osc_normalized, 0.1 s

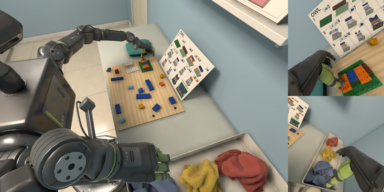R 370 -261 414, 0 0 -100, 100 0 0, 96, tips 15 -12 123, 21 106 124, 4 106 125, -13 107 122, -28 104 102. L 542 582 76, 13 -4 -99, -99 -10 -13, 50, tips 15 -3 125, 15 -92 125, 6 -43 74, -10 -40 66, -21 -40 59. Base. Camera 377 -349 820, 7 59 -80, 99 -16 -3

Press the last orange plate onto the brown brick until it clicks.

[0.000, 0.000, 0.000, 0.000, 0.000, 0.000, -1.00, 0.000, 0.000, 0.000, 0.000, 0.000, 0.000, 0.000, 0.000, 0.000, 0.000, 0.000, 0.000, 0.000, 0.000, 0.000, 0.005, -0.005, 0.006, 0.011, 0.002, -0.003, -0.05, 0.000, 0.000, 0.000, 0.000, 0.000, 0.000, 0.000, 0.000, 0.000, 0.000, 0.000, 0.000, 0.000, 0.000, 0.000, 0.000, 0.000, 0.000]
